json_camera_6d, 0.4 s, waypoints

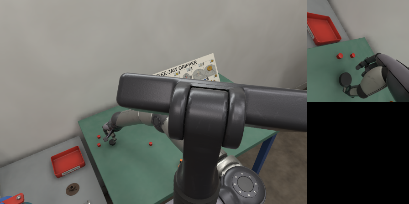R -209 175 1082, 6 77 64, -71 -42 56, 30, tips 13 10 104, 13 69 105, 5 36 63, -8 34 55. Base. Camera 1721, -5 -77 -64
{"arm": {"position": [-0.209, 0.175, 1.082], "rotation": [-0.702, 0.488, -0.520, -0.710, -0.420, 0.565], "gripper": 0.030, "thumb": [0.013, 0.010, 0.104], "index": [0.013, 0.069, 0.105], "middle": [0.005, 0.036, 0.063], "ring": [-0.008, 0.034, 0.055]}, "base": [0.000, 0.000, 0.000]}

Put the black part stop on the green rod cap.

{"arm": {"position": [-0.207, 0.199, 1.102], "rotation": [-0.702, 0.486, -0.520, -0.709, -0.421, 0.565], "gripper": 0.030, "thumb": [0.013, 0.010, 0.104], "index": [0.013, 0.068, 0.105], "middle": [0.005, 0.036, 0.062], "ring": [-0.008, 0.034, 0.055]}, "base": [0.000, 0.000, 0.000]}
